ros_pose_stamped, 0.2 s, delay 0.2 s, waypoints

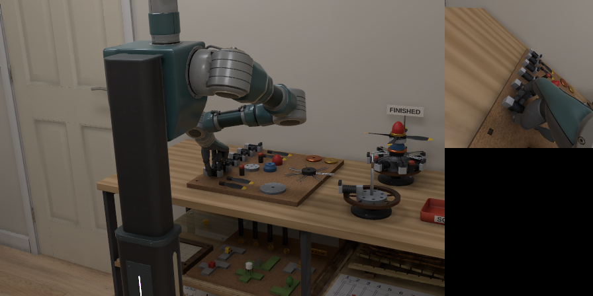R 483 116 36, 0 1 -100, 100 -8 0, 20, tips 15 29 124, 24 64 125, 6 64 125, -9 41 57, -21 41 52. Base. Camera -1135 -737 695, 85 43 -30, 43 -90 -5
pose: {position: {x: 0.4830, y: 0.1159, z: 0.0360}, orientation: {x: -0.734, y: -0.679, z: -0.005, w: 0.002}}
gripper: {position: 0.0198}
thumb: {thumb_x: 0.0154, thumb_y: 0.0291, thumb_z: 0.1242}
index: {index_x: 0.0242, index_y: 0.0639, index_z: 0.1254}
middle: {middle_x: 0.0063, middle_y: 0.0639, middle_z: 0.1251}
ring: {ring_x: -0.0095, ring_y: 0.0410, ring_z: 0.0572}
little: {little_x: -0.0214, little_y: 0.0405, little_z: 0.0522}
base: {forward: 0.0000, left: 0.0000, turn_left: 0.000}

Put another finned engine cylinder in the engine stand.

pose: {position: {x: 0.4811, y: 0.0886, z: 0.0754}, orientation: {x: -0.691, y: -0.723, z: 0.000, w: 0.005}}
gripper: {position: 0.0052}
thumb: {thumb_x: 0.0173, thumb_y: 0.0496, thumb_z: 0.1174}
index: {index_x: 0.0223, index_y: 0.0540, index_z: 0.1225}
middle: {middle_x: 0.0054, middle_y: 0.0540, middle_z: 0.1212}
ring: {ring_x: -0.0095, ring_y: 0.0411, ring_z: 0.0569}
little: {little_x: -0.0211, little_y: 0.0406, little_z: 0.0522}
